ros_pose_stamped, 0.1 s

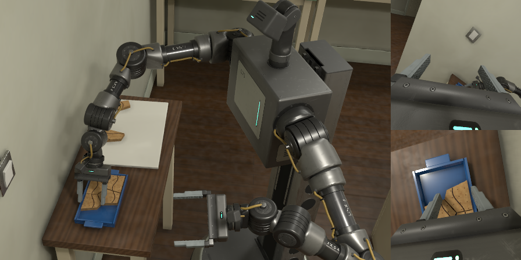R 656 -14 37, 19 41 -89, 92 -40 1, 67. L 478 386 336, 96 -28 -7, -22 -88 43, 110. Camera 734 1175 1325, -26 -72 -64, -95 31 4
right_pose: {position: {x: 0.6563, y: -0.0139, z: 0.0368}, orientation: {x: -0.813, y: -0.533, z: -0.197, w: 0.126}}
right_gripper: {position: 0.0670}
left_pose: {position: {x: 0.4785, y: 0.3860, z: 0.3357}, orientation: {x: 0.729, y: 0.057, z: 0.638, w: 0.241}}
left_gripper: {position: 0.1100}

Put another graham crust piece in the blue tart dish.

right_pose: {position: {x: 0.6544, y: -0.0200, z: 0.0536}, orientation: {x: -0.821, y: -0.522, z: -0.195, w: 0.122}}
right_gripper: {position: 0.0810}
left_pose: {position: {x: 0.4784, y: 0.3859, z: 0.3357}, orientation: {x: 0.729, y: 0.057, z: 0.638, w: 0.241}}
